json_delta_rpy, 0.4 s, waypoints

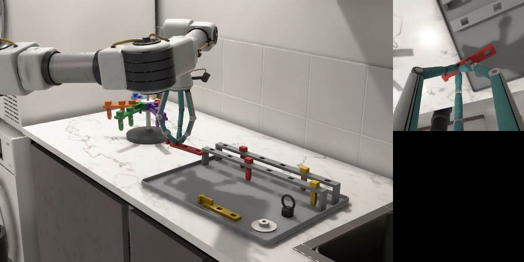R 487 -287 97, -1 0 -100, -72 -69 1, 3, tips 0 -7 199, 5 4 199, -9 5 199. Base. Camera -357 -1445 588, 59 75 -31, 79 -62 0

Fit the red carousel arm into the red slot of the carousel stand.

{"arm": {"position": {"x": 82.8, "y": 149.7, "z": 62.9}, "rotation": {"roll": 0.0, "pitch": 0.5, "yaw": 20.1}, "grip": 0.00, "thumb": {"thumb_x": 0.0, "thumb_y": 7.1, "thumb_z": -2.6}, "index": {"index_x": -9.0, "index_y": -5.2, "index_z": -3.5}, "middle": {"middle_x": 9.9, "middle_y": -6.2, "middle_z": -4.2}}, "base": {"forward": 0.1, "left": 0.0, "turn_left": 0.0}}
